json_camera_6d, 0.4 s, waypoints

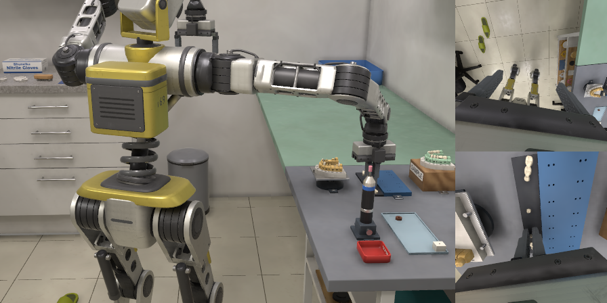R 414 90 1578, 0 95 32, 99 -5 13, 7. L -98 -299 1752, 1 95 32, 95 9 -29, 110. Base. Camera 612, 0 -95 -32
{"right": {"position": [0.414, 0.090, 1.578], "rotation": [-0.144, -0.318, 0.937, 0.990, -0.050, 0.135], "gripper": 0.007}, "left": {"position": [-0.098, -0.299, 1.752], "rotation": [0.300, -0.308, 0.903, 0.954, 0.092, -0.286], "gripper": 0.110}, "base": [0.000, 0.000, 0.000]}

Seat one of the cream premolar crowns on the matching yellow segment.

{"right": {"position": [0.414, 0.088, 1.577], "rotation": [-0.144, -0.318, 0.937, 0.990, -0.050, 0.135], "gripper": 0.005}, "left": {"position": [-0.098, -0.299, 1.752], "rotation": [0.300, -0.308, 0.903, 0.954, 0.091, -0.286], "gripper": 0.110}, "base": [0.000, 0.000, 0.000]}
